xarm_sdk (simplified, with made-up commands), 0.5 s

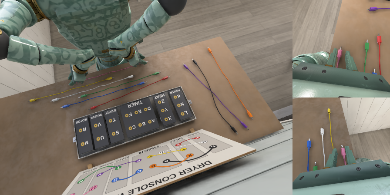R 316 -224 878, -7 -70 -71, -100 0 9, 26. L 316 189 878, -8 58 -81, 99 0 -10, 26. Base. Camera 790 62 1534, -35 10 -93, 31 95 -2
right.set_servo_cartesian([316.3, -223.9, 877.9, 172.4, -44.1, -84.5])
right.set_gripper_position(201)
left.set_servo_cartesian([316.0, 189.0, 877.7, -172.9, -35.5, 86.0])
left.set_gripper_position(201)
base.move(0.0, 0.0, 0.0)

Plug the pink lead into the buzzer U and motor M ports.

right.set_servo_cartesian([313.0, -222.6, 856.2, 179.8, -44.6, -89.7])
left.set_servo_cartesian([312.2, 189.1, 856.7, -179.5, -36.0, 89.9])
base.move(-0.1, 0.0, 0.0)
